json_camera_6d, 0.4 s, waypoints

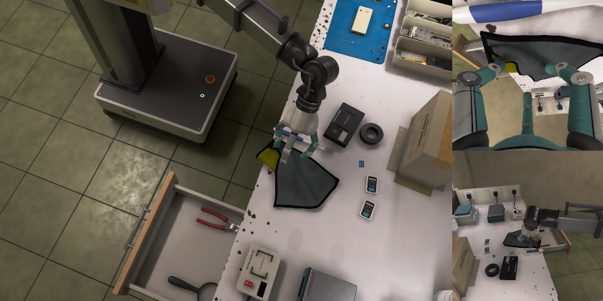R 175 8 998, -20 79 59, 54 59 -61, 72, tips 0 -50 148, 36 21 146, -36 21 147. Camera 1242, 0 -38 -93
{"arm": {"position": [0.175, 0.008, 0.998], "rotation": [0.821, -0.196, 0.537, 0.537, 0.586, -0.607], "gripper": 0.072, "thumb": [0.000, -0.050, 0.148], "index": [0.036, 0.021, 0.146], "middle": [-0.036, 0.021, 0.147]}}

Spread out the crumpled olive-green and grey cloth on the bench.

{"arm": {"position": [0.161, 0.060, 0.958], "rotation": [0.851, -0.009, 0.525, 0.433, 0.577, -0.693], "gripper": 0.050, "thumb": [0.000, -0.037, 0.146], "index": [0.026, 0.015, 0.147], "middle": [-0.025, 0.015, 0.147]}}
